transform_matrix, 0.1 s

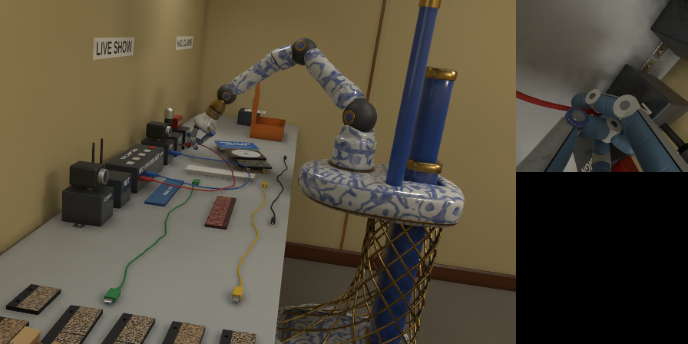R 661 -203 41, 50 -1 -87, 87 0 50, 23, tips 0 29 102, -4 -25 130, -5 1 144. Base. Camera 254 1697 508, 7 -96 -27, -99 -10 12
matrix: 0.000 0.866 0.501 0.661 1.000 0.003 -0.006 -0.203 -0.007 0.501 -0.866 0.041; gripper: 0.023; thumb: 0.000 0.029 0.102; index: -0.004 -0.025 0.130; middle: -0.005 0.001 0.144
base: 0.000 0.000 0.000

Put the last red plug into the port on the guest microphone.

matrix: -0.002 0.865 0.502 0.652 1.000 0.004 -0.004 -0.204 -0.005 0.502 -0.865 0.041; gripper: 0.018; thumb: 0.000 0.028 0.102; index: -0.009 -0.004 0.137; middle: 0.007 0.010 0.139
base: 0.001 0.000 0.001
